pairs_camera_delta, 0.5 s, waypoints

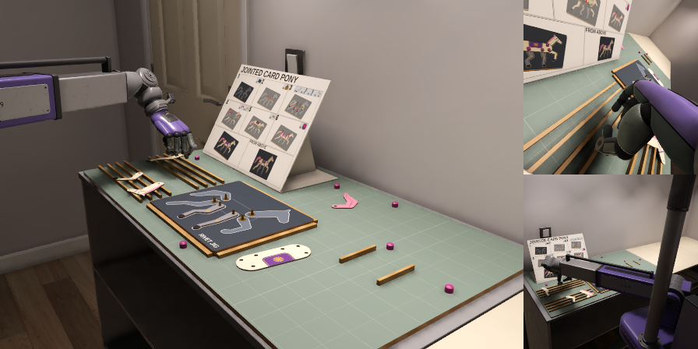R -222 -43 1350, 4 95 31, 79 16 -59, 11, tips 18 26 104, 17 69 106, 6 36 87, -9 31 79, -18 32 70. Base. Camera 452, 0 -94 -33

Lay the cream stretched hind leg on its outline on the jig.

position x=-42 y=-34 z=+107 rotation rx=+0.0 ry=-1.1 rz=+0.5 thumb thumb_x=+0 thumb_y=+0 thumb_z=+0 index index_x=+0 index_y=+0 index_z=+0 middle middle_x=+0 middle_y=+0 middle_z=+0 ring ring_x=+0 ring_y=+0 ring_z=+0 little little_x=+0 little_y=+0 little_z=+1 | base forward=+0 left=+0 turn_left=+0.0
